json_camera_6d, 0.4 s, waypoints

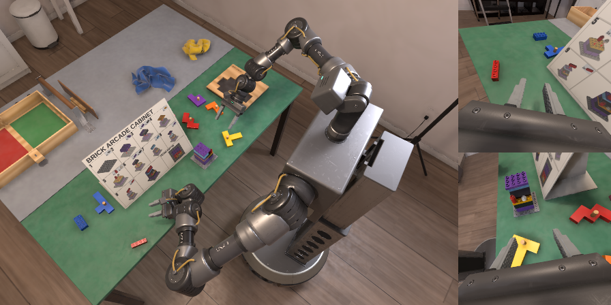R -25 -147 1463, -48 81 34, -76 -58 30, 72. L -316 237 1251, -84 34 42, -11 -87 48, 35. Base. Camera 1297, 3 -49 -87
{"right": {"position": [-0.025, -0.147, 1.463], "rotation": [-0.436, 0.111, -0.893, -0.760, -0.578, 0.299], "gripper": 0.072}, "left": {"position": [-0.316, 0.237, 1.251], "rotation": [-0.527, -0.358, -0.771, -0.114, -0.869, 0.481], "gripper": 0.035}, "base": [0.000, 0.000, 0.000]}

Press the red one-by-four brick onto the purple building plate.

{"right": {"position": [-0.025, -0.147, 1.463], "rotation": [-0.436, 0.111, -0.893, -0.760, -0.578, 0.299], "gripper": 0.072}, "left": {"position": [-0.369, 0.353, 1.216], "rotation": [-0.487, -0.211, -0.847, -0.416, -0.797, 0.438], "gripper": 0.035}, "base": [0.000, 0.000, 0.000]}
